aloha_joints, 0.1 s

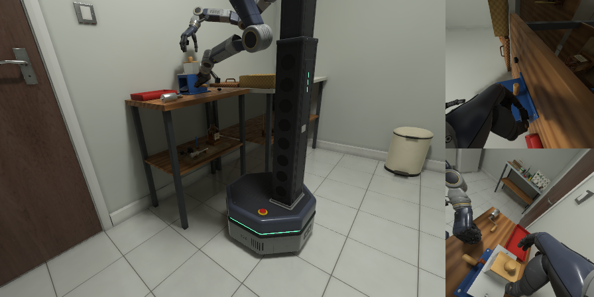R joints 13 72 -63 51 90 -78 -59, 583 -7 1066, 0 0 -100, 1 100 0, 78, tips 15 0 124, 24 93 125, 6 93 125, -10 40 66, -21 39 60. L joints 23 -20 -27 94 46 -25 -130, 448 79 862, 79 20 -57, -25 97 0, 13, tips 15 -27 124, 15 -65 125, 7 -45 63, -10 -43 56, -22 -42 51. Torso joints 702. Base. Camera -515 916 950, 64 -67 -37, -74 -67 -6
[0.407, -0.349, -0.478, 1.637, 0.797, -0.443, -2.276, 0.14, 0.015, -0.027, 0.124, 0.015, -0.065, 0.125, 0.007, -0.045, 0.063, -0.010, -0.043, 0.056, -0.022, -0.042, 0.051, 0.225, 1.256, -1.097, 0.895, 1.573, -1.365, -1.031, 0.81, 0.015, 0.000, 0.124, 0.024, 0.093, 0.125, 0.006, 0.093, 0.125, -0.010, 0.040, 0.066, -0.021, 0.039, 0.060, 0.702, 0.000, 0.000, 0.000]

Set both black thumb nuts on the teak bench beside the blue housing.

[0.394, -0.341, -0.469, 1.616, 0.821, -0.430, -2.295, 0.00, 0.017, -0.041, 0.120, 0.017, -0.052, 0.121, 0.007, -0.045, 0.063, -0.010, -0.043, 0.055, -0.021, -0.041, 0.051, 0.224, 1.256, -1.097, 0.891, 1.573, -1.365, -1.033, 0.80, 0.015, 0.001, 0.124, 0.024, 0.093, 0.125, 0.006, 0.093, 0.125, -0.010, 0.040, 0.066, -0.021, 0.039, 0.060, 0.702, 0.000, 0.000, 0.000]
